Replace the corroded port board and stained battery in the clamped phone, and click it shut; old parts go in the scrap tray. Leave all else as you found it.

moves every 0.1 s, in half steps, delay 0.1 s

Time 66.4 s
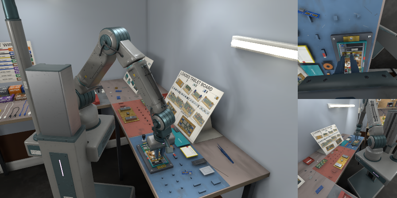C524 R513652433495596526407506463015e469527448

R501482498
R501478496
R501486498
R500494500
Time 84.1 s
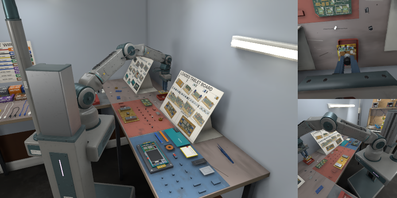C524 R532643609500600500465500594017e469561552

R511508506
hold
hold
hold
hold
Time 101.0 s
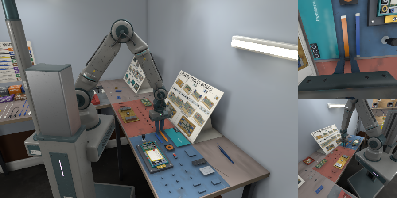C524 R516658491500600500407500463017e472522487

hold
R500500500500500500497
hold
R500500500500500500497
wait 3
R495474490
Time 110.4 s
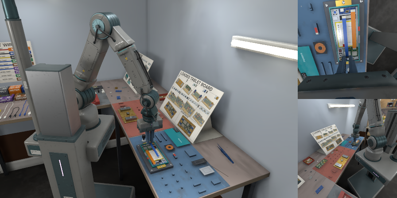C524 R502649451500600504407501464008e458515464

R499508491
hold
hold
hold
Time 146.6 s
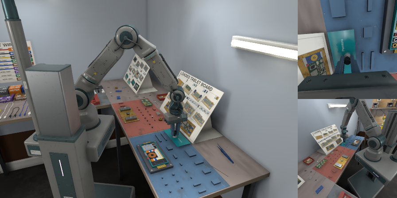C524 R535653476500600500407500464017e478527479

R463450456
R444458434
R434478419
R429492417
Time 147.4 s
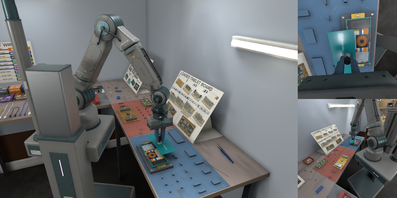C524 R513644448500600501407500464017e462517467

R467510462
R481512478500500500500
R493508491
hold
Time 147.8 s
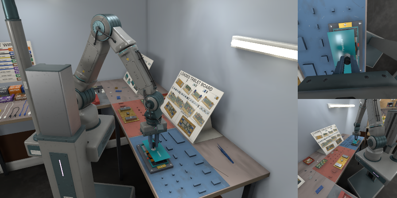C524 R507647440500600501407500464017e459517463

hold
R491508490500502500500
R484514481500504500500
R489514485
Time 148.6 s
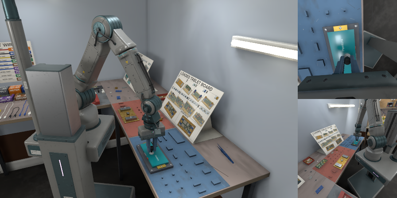C524 R505649437500600500406500465017e460518460

R502506501492500521500
R504506501490500526500
R502508501490500526500
R502516501493500519500
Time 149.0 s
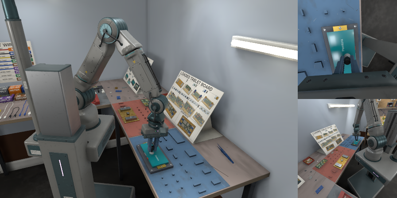C524 R505649438486599495407486466017e466520464

R500522500
R500522500
R500518500
R500506500
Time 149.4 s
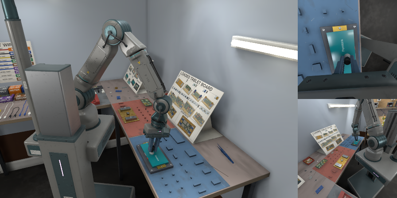C524 R505650438481598493408480466017e470522466

R499494502501500498500
R494478511506500485500
R490468515510500474500
R491476512508500479500
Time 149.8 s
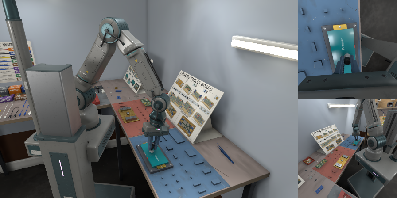C524 R505647439488599495407487466017e466520466

hold
R502500501
hold
hold
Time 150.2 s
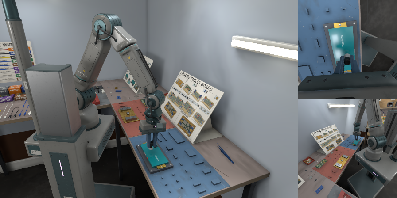C524 R504645440494600498406493465017e460516465

hold
R506490524
R511482549
R519486580499500497500
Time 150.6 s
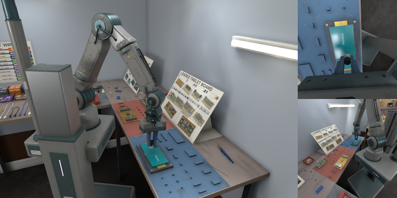C524 R505643443494600498406493466017e459516466

R523494598501500496500
R525498608
R525500608501500496500
R527500609
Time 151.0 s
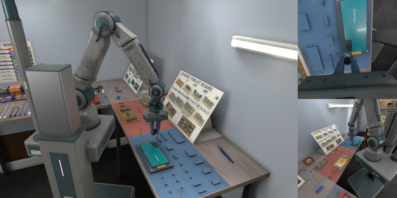C524 R509642464496600498406495466017e458514475

R526500611501500496500
R525502610
R525510608503498497500
R524528599
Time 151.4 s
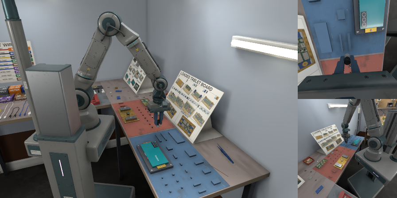C524 R514642487498600499406497466017e460515484

R521548585501500496500
R514558552
R505554521
R501536503
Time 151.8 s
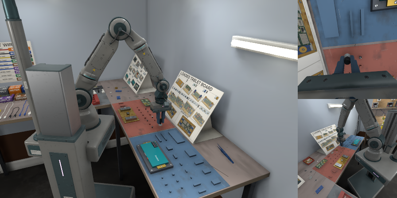C524 R518652502499600499406499465017e468520492

R500518500
R500506500
R500508500
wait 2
R500500500
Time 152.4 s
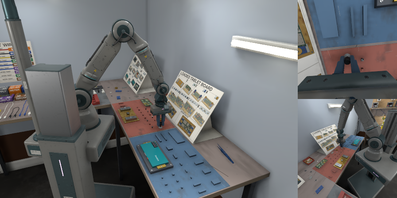C524 R518656502500600500406500465017e472523493

hold
hold
hold
R500500500500500500523
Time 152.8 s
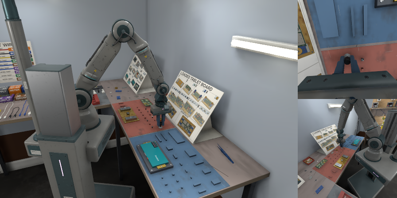C524 R518656503500600500406500465017e471522493

hold
hold
hold
R500492500
R500472500
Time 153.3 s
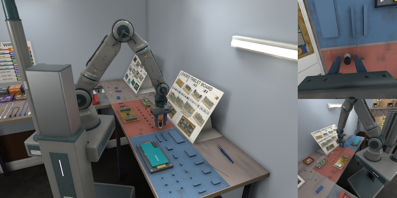C524 R518656503500600500406500465040e471522493

R498446499
R496420499
R490406498
R477408498
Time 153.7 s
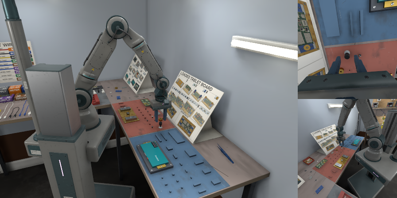C524 R518645502500600500406500465040e464517491

R464422495
R454446491
R456468492
R466486494
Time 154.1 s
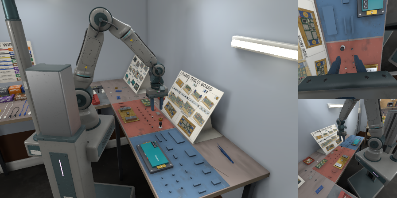C524 R511628501500600500406500465040e447509488

R478496496
R490500498
hold
hold
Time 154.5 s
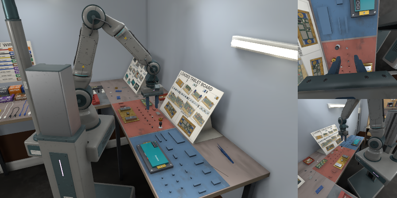C524 R506627500500600500406500465040e442508487

hold
hold
hold
hold
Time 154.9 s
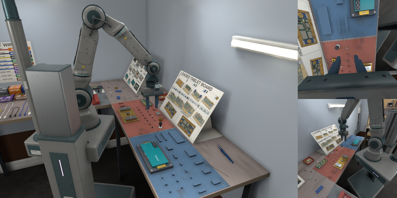C524 R506627500500600500406500465040e442508487

hold
hold
hold
hold
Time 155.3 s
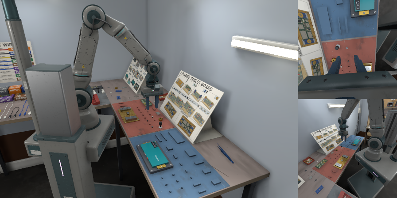C524 R506627500500600500406500465040e442508487

done
